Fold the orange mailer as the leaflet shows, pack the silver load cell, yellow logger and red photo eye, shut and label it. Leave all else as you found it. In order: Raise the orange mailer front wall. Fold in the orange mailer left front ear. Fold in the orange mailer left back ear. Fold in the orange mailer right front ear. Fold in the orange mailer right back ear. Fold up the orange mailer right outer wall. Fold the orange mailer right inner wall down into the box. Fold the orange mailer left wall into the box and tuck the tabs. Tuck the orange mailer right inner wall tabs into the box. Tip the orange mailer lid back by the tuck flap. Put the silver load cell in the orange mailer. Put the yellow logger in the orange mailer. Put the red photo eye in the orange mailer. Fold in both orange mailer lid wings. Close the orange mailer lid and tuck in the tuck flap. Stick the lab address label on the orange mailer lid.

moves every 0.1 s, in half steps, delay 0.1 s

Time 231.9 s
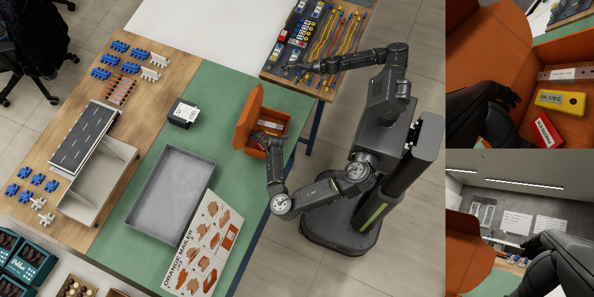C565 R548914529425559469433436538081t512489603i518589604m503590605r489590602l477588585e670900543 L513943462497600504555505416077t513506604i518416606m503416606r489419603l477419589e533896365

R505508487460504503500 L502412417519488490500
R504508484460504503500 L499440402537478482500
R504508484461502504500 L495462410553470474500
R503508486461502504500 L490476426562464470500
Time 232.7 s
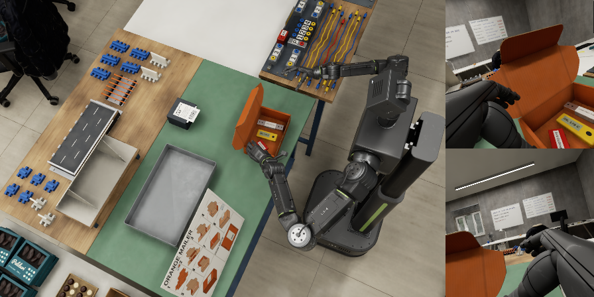C565 R549916524422536448437460567081t512489603i518589604m503590605r489590602l477588585e671910534 L511924440511582556581526447081t513510603i518412605m503410606r489410602l477412586e547887334

R504510484461504504500 L497494451567462469500
R503510486461502504500 L501496453567462469500
R505510487461502504500 L503498454567462469500
R505510487461502504500 L505498450566460468500
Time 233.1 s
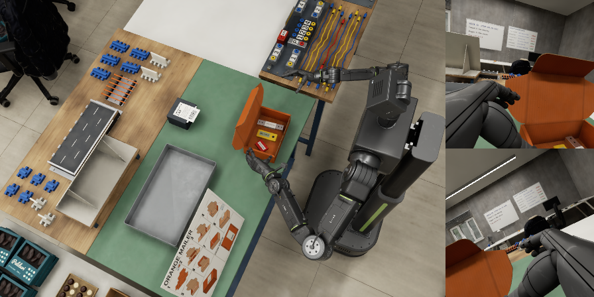C565 R549918521421521443439476576081t512489603i518589604m503590605r489590602l477588585e672916528 L511922434507551586594525477081t513510603i518412605m503410606r489410602l477412586e561895325

R505510487460504503500 L506498448566458468500
R505510487460504503500 L507498449566458468500
R505510487462502502500 L507500454564460471500
R503506490474502502500 L507500467546472479500
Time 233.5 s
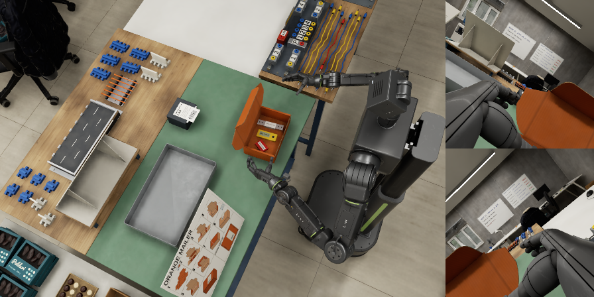C565 R549919519419505441441494581081t512489603i518589604m503590605r489590602l477588585e673920523 L511920426492514599599509507081t513510603i518412605m503410606r489410602l477412586e584915328

hold
hold
hold
hold
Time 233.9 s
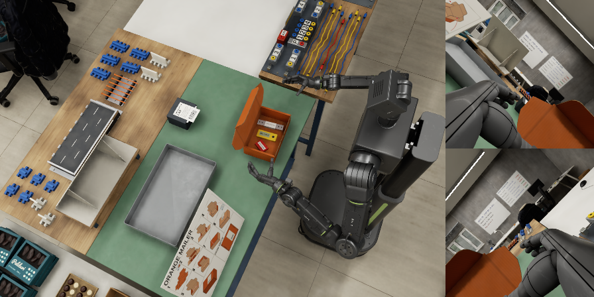C565 R550919518419500442442500581081t512489603i518589604m503590605r489590602l477588585e673922520 L511919423483500599599500517081t513510603i518412605m503410606r489410602l477412586e597923334

L501500498
hold
R504498497
R505498498 L502500501
R505498498
hold
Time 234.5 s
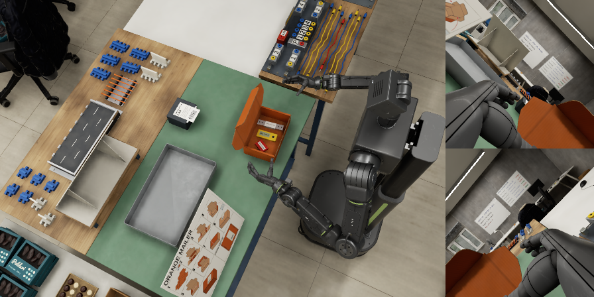C565 R550919518419500442442500581081t512489603i518589604m503590605r489590602l477588585e673922520 L511919423483500599599500517081t513510603i518412605m503410606r489410602l477412586e597923335

L503498499
hold
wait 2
Le497498496
Le495494493
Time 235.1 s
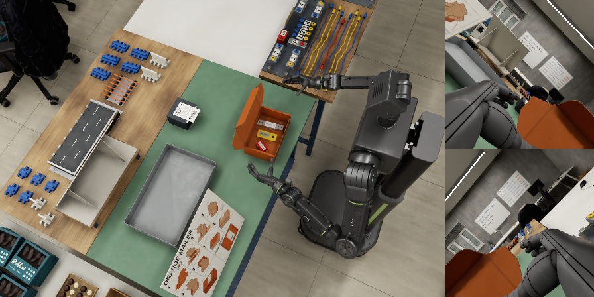C565 R550919518419500442442500581081t512489603i518589604m503590605r489590602l477588585e673922520 L511919423483500599599500517081t513510603i518412605m503410606r489410602l477412586e597923335

Le491492491
Le490490490
Le490490490
Re500494509
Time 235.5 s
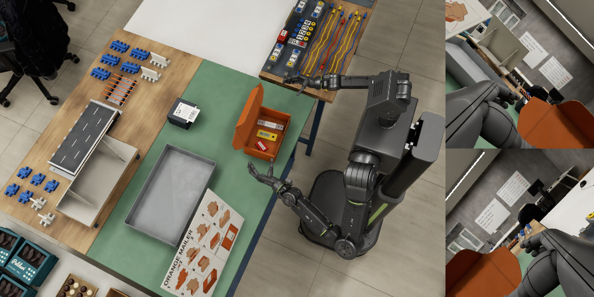C565 R550919518419500442442500581081t512489603i518589604m503590605r489590602l477588585e673922520 L511919423483500599599500517081t513510603i518412605m503410606r489410602l477412586e596922333

hold
hold
Re499490513
hold
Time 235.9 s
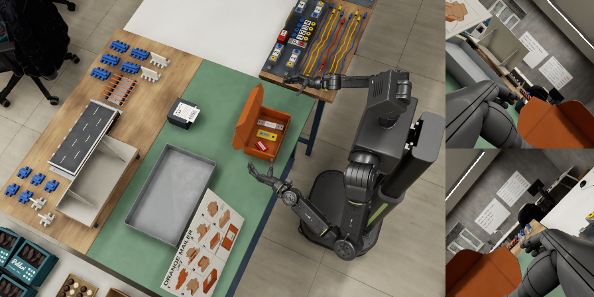C565 R550919518419500442442500581081t512489603i518589604m503590605r489590602l477588585e673921521 L511919423483500599599500517081t513510603i518412605m503410606r489410602l477412586e595921333

R482498504500494500500 L485500510500504500500
R443498512500482500500 L451500530500518500500
R406498521500470500500 L416500550500528500500
R383500529500464500500e371462589 L393500558500534500500
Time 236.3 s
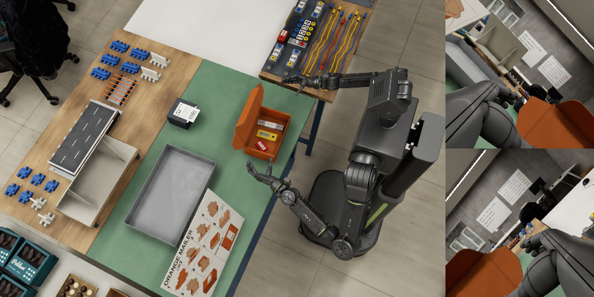C565 R547919518421500438438500579081t512489603i518589604m503590605r489590602l477588585e669919526 L509919425486500599599500514081t513510603i518412605m503410606r489410602l477412586e590921333

R377500533501468498500 L389500560498530499500
R379498525501478498500 L396498564498522499500e371468557
R395494504503488499500 L424496568498514499500e401484564
R422494471503492499500 L464496574497508501500e435498560
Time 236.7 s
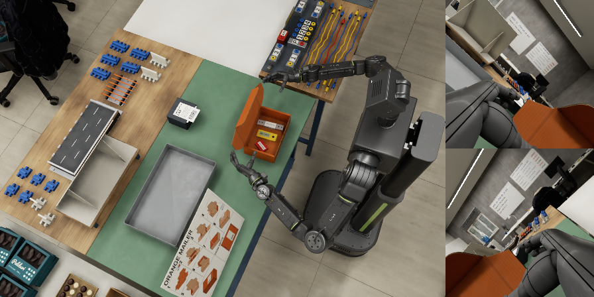C565 R526920523434499425425500566081t512489603i518589604m503590605r489590602l477588585e646914539 L491920436505499600600500495081t513510603i518412605m503410606r489410602l477412586e564915339

R447496443503492499500 L501496578497508501500e457502549
R461496430500492500500 L520496580500508500500e470506545
R475498425 L536498572500506500500
R500498420 L556498556500502500500
